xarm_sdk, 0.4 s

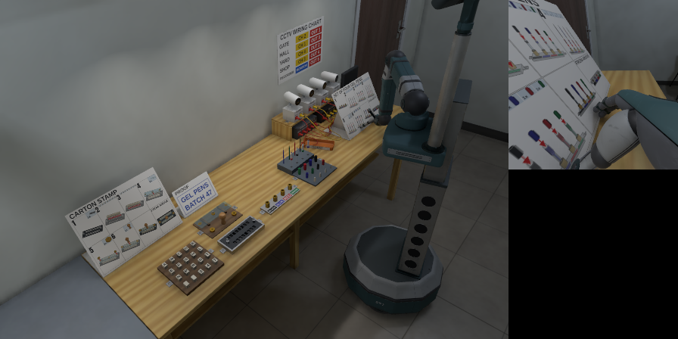R 349 -469 31, 70 -19 -68, -29 -96 -3, 96, tips 16 -12 123, 21 105 124, 4 106 125. Base. Camera -68 1667 1243, 41 -69 -59, -88 -47 -6
arm.set_servo_cartesian([349.1, -469.1, 30.8, -177.5, -46.8, -18.9])
arm.set_gripper_position(850)
arm.move_thumb(15.8, -12.4, 123.0)
arm.move_index(21.5, 105.1, 123.9)
arm.move_middle(3.9, 106.4, 125.3)
base.move(0.0, 0.0, 0.0)

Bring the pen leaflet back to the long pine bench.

arm.set_servo_cartesian([359.1, -473.3, 30.4, -176.7, -48.5, -19.5])
arm.move_thumb(16.7, -11.7, 123.1)
arm.move_index(20.5, 96.1, 126.2)
arm.move_middle(3.9, 106.3, 125.6)
